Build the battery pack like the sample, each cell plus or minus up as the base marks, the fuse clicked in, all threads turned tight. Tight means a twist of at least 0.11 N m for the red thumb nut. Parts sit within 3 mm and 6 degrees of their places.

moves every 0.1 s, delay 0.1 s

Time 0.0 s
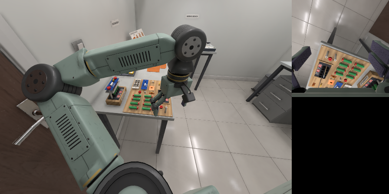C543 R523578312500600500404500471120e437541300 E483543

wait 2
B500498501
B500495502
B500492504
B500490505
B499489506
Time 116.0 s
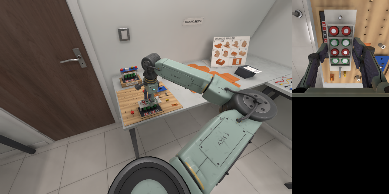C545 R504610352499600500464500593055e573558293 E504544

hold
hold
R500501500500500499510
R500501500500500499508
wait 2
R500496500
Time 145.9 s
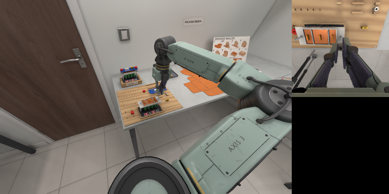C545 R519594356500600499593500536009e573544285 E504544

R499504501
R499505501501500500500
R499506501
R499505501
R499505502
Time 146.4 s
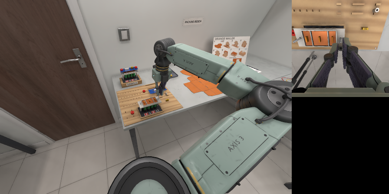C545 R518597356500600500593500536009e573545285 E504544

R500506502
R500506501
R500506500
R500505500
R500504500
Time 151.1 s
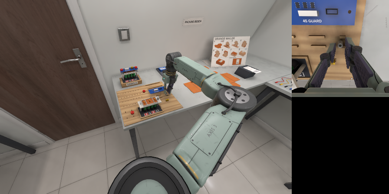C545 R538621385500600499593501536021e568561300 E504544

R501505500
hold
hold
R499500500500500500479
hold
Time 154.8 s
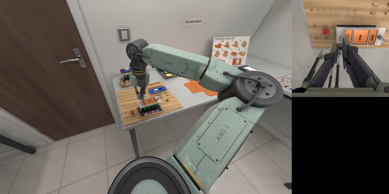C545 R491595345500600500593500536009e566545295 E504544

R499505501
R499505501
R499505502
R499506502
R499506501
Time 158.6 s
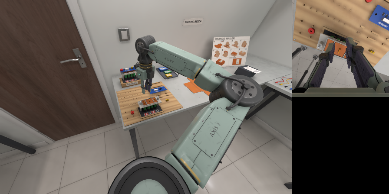C545 R500597363500600499564501577033e564554302 E504544

R520518533501471500500
R521518533501470500500
R520518532501471500500
R520517532501472499500
R521518533501472499500
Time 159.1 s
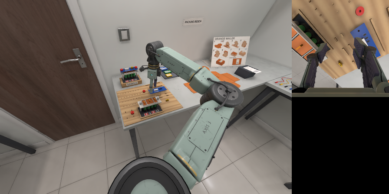C545 R510605378499600499520501598059e562561307 E504544

R520517532501472500500
R519517530501473500500
R515513524501478499500
R511509518501484499500
R506505511501491500500
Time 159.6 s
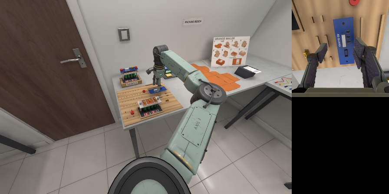C545 R521614395500600499470501595059e555567314 E504544

R503503506501496500500
R501501502500498499500
hold
hold
hold
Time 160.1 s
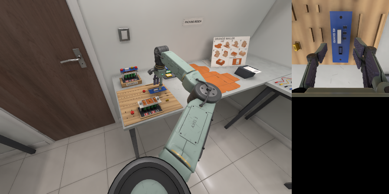C545 R522615397501600499464501593059e554567315 E504544

R500505501501500501500
R500511501
R500516500
R500516500
R500513500
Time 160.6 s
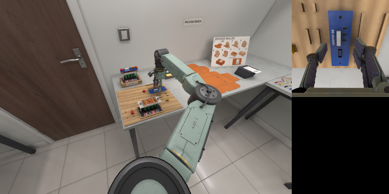C545 R522621397500600500464500593059e556570314 E504544

R500510500
R500506500
R500503500
hold
R500500500500500500482
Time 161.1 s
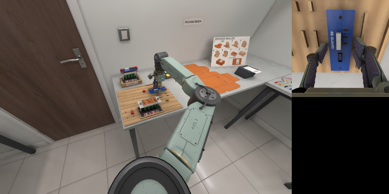C545 R522624397500600500464500593059e556572314 E504544

hold
hold
hold
hold
hold
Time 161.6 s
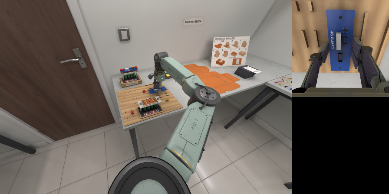C545 R522624397500600500464500593049e556572314 E504544

R500498500
R500491500500500500490
R500482499
R497470494
R494462486
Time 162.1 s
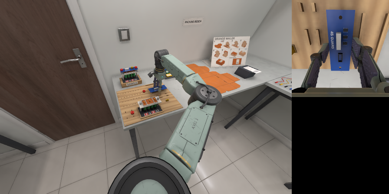C545 R521617396500600500464500593049e556568313 E504544

R489464473
R485473460e518482480
R483481453e520480476
R481484449e519482475
R480486449
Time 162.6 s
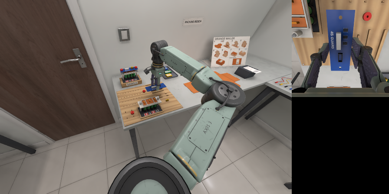C545 R515603379500600501464499593049e563560305 E504544

R480487450
R481487452
R483489456
R489498471
R494506484
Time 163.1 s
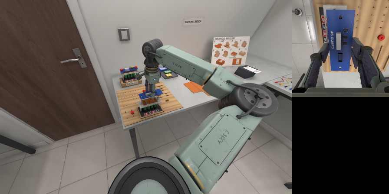C545 R505597354500600501464499593049e570554294 E504544

R497508494
R499506498
hold
hold
hold
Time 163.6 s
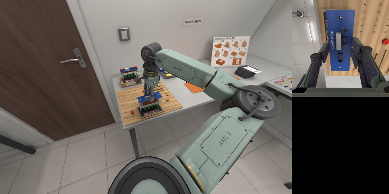C545 R504599351500600500464500593049e571555293 E504544

R500501500
R500503500
R500504500
R500505500
R500505500
R500505500
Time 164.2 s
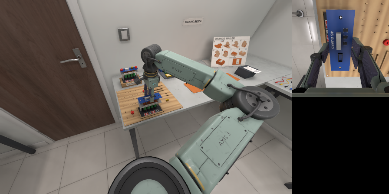C545 R504601351500600500464500593049e572556293 E504544

R500505500
R500506500
R500505500
R500504500
R500503500
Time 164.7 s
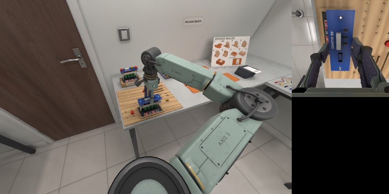C545 R504604351500600500464500593049e572557293 E504544

hold
hold
hold
R500500500500500499510
R500500500500500499509
R500500500500500500500
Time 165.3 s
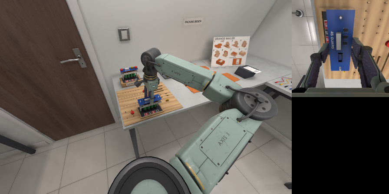C545 R504605351500600500464500593050e572557293 E504544

hold
hold
hold
R500496500
R500488500
R499478503500498500500
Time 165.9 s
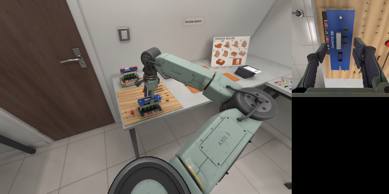C545 R504604351500600500464500593058e572557293 E504544

R498470508500495500500
R496479518500490500474
R493498531500482500500
R491516540500476500500
R490527544500474500500
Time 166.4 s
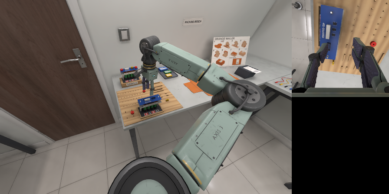C545 R502596361500600500446500584051e567554299 E504544

R490531546501473500500
R490532547501473499500
R490531546501473499500
R490529543501474500500
R492524535501479500500
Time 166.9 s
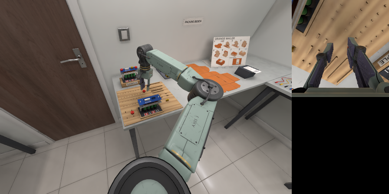C545 R497611385500600499413501549032e554564314 E504544

R495517524501486500500
R497510514502491500500
R499505508
R499502503501498500500
R500501501
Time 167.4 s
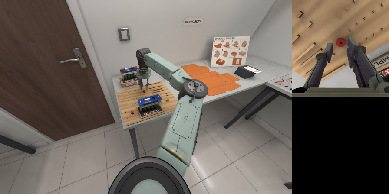C545 R495618395500600500405500531032e545568320 E504544

hold
hold
R500506500
R500511500
R500513500
R500510500
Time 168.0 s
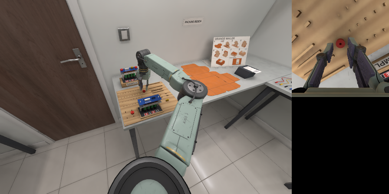C545 R495620395500600500405500531032e546569321 E504544

R500507499
R500504500
R500502500
hold
R499500500500500500481
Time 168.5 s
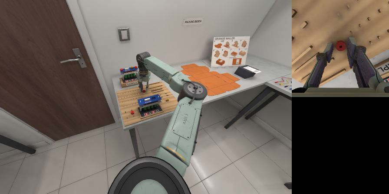C545 R495623395500600500405500531032e546571321 E504544

hold
R500500500
hold
hold
hold
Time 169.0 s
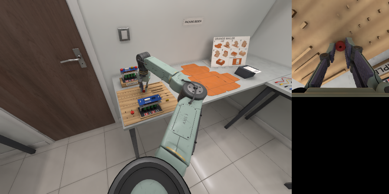C545 R494624395500600500405500531022e546571321 E504544

R500499500
R500493500
R500484498
R499474491
R498468482
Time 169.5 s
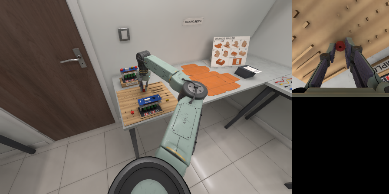C545 R494619394500600500405500531021e547568320 E504544

R497471469
R497476458
R497480453
R497482452e521478477
R496482452e518475477
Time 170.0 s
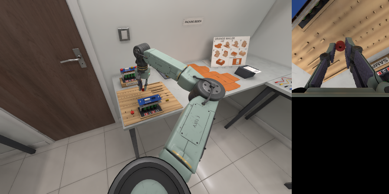C545 R493605374500600502405500531021e557559310 E504544

R496482452e516482479
R496483456e514487481
R497486461e511490484
R498490472
R498493482
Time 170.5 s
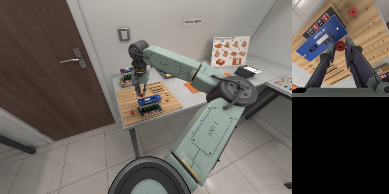C545 R491597353500600501405500531021e564552301 E504544

R499497491
R499498496
hold
hold
hold
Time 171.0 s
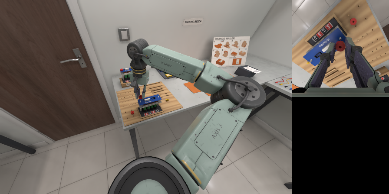C545 R491595348500600500405500531021e565551299 E504544

R500501499
R500502499
R500503498
R499504498
R499505498
R499505498
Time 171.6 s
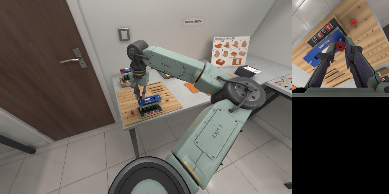C545 R491597347500600500405500531021e566552299 E504544

R499504497
R499504497
R500505499
R500505500499500500500
R500505500
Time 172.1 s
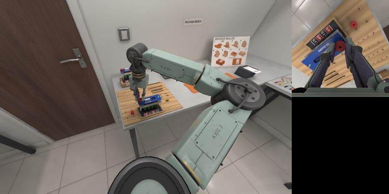C545 R490599346500600500405500531021e566553299 E504544

R500506500
R500507500
R500505500
hold
R500500500
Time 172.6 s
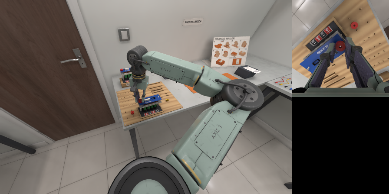C545 R490601346500600500405500531021e566554300 E504544

hold
hold
hold
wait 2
R501500501500514500504
R501500501500530500500
